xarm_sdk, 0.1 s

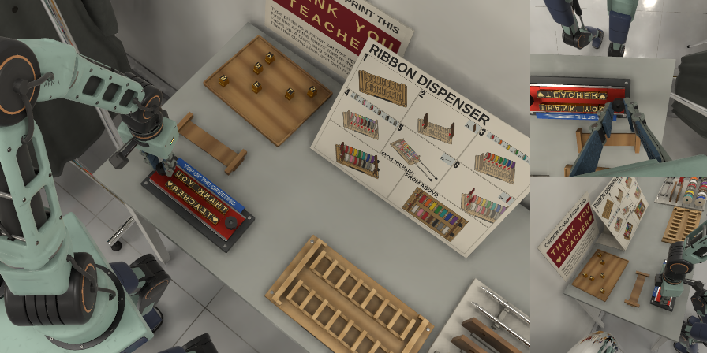R 298 199 63, 1 0 -100, -54 84 0, 25. Camera 171 -299 1129, 25 30 -92, 81 -59 3
arm.set_servo_cartesian([298.3, 198.7, 63.0, -179.9, 0.6, -147.6])
arm.set_gripper_position(153)

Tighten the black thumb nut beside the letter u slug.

arm.set_servo_cartesian([295.6, 195.6, 63.0, -179.9, 0.6, -175.6])
arm.set_gripper_position(87)
